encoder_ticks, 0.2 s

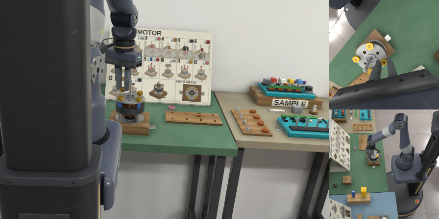R joints 18 23 115 0 42 -169, 362 -96 131, 0 0 -100, 48 88 0, 19. Torso joints 521. Base. Camera -681 -148 491, 92 -8 -38, -6 -100 7
2249,2307,3358,2048,2525,125,19,521,0,0,2048

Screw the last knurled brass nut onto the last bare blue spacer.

2249,2317,3363,2048,2510,124,0,521,0,0,2048
